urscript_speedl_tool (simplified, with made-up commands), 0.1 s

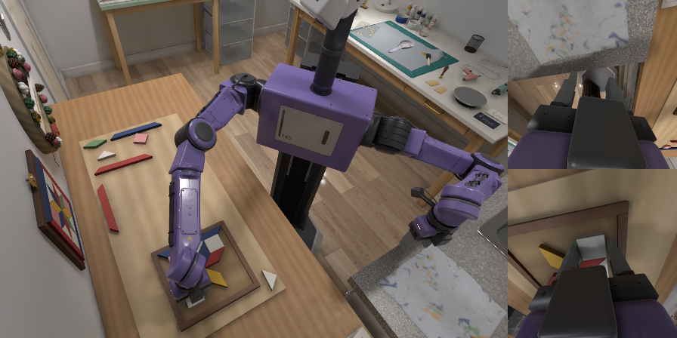R -106 893 264, 0 100 0, -86 0 -50, 55. L 508 747 373, 0 100 0, -98 0 -18, 55. Base. Camera 934, 6 77 63, 100 -7 0

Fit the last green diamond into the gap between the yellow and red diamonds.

right: speedl(in_tool([0.002, 0.001, -0.099, 0.00, 0.00, 0.00]), a=5)
right: rq_move(84)
left: speedl(in_tool([0.000, 0.000, 0.000, 0.00, 0.00, 0.00]), a=5)
left: rq_move(105)
set_base([0.000, 0.000, 0.00])
